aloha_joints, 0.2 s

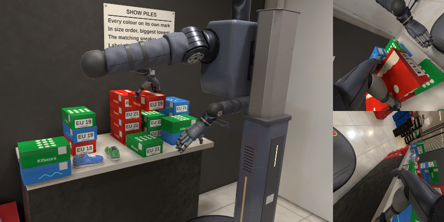R joints 25 34 -88 119 8 -51 -11, 274 10 24, 40 -4 -91, -9 99 -9, 96, tips 15 -25 115, 21 119 116, 4 120 117, -13 120 113, -27 112 96. L joints 52 70 -60 135 73 -56 -35, 418 187 271, 41 11 -91, -5 99 9, 96, tips 16 14 121, 21 -112 120, 4 -109 124, -12 -108 121, -28 -104 103. Torso joints 654. Base. Camera -664 855 508, 78 -57 -23, -58 -81 4
[0.911, 1.226, -1.040, 2.348, 1.282, -0.976, -0.605, 1.00, 0.016, 0.014, 0.121, 0.021, -0.112, 0.120, 0.004, -0.109, 0.124, -0.012, -0.108, 0.121, -0.028, -0.104, 0.103, 0.432, 0.586, -1.537, 2.073, 0.147, -0.894, -0.188, 1.00, 0.015, -0.025, 0.115, 0.021, 0.119, 0.116, 0.004, 0.120, 0.117, -0.013, 0.120, 0.113, -0.027, 0.112, 0.096, 0.654, 0.000, 0.000, 0.000]

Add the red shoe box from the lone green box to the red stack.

[1.025, 1.180, -0.976, 2.301, 1.421, -1.091, -0.623, 0.98, 0.011, 0.002, 0.123, 0.021, -0.103, 0.123, 0.005, -0.100, 0.125, -0.012, -0.101, 0.123, -0.028, -0.104, 0.103, 0.433, 0.586, -1.536, 2.073, 0.148, -0.894, -0.188, 0.99, 0.015, -0.025, 0.115, 0.021, 0.119, 0.116, 0.004, 0.120, 0.117, -0.013, 0.120, 0.113, -0.028, 0.115, 0.094, 0.654, 0.000, 0.000, 0.000]
